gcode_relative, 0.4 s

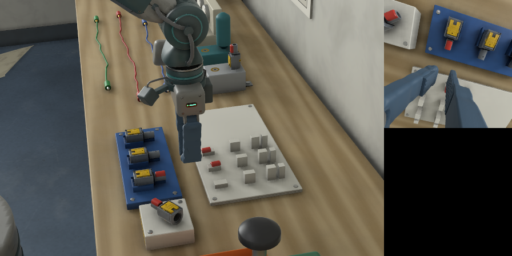R 492 106 67, -1 -1 -100, -17 98 0, 20. Base. Camera 525 -846 681, -2 86 -51, 100 0 -5

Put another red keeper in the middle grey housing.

G91 G1 X43.3 Y24.9 Z-16.8
